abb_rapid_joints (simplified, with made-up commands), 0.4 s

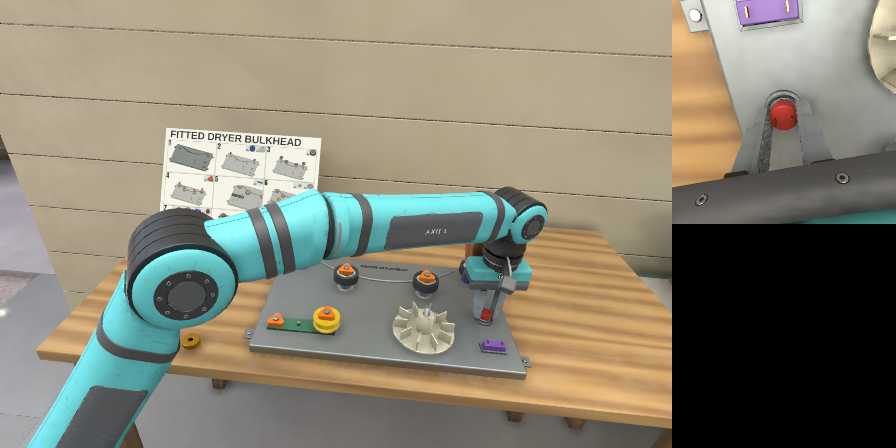R joints 41 28 70 0 82 -67, 723 -571 44, 0 0 -100, -44 90 -1, 23. Camera 29 -547 595, 78 36 -50, 44 -90 4
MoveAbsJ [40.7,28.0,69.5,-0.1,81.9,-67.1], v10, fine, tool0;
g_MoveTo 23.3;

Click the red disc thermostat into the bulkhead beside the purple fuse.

MoveAbsJ [40.9,28.0,69.6,0.0,81.8,-67.2], v10, fine, tool0;
g_MoveTo 0.0;
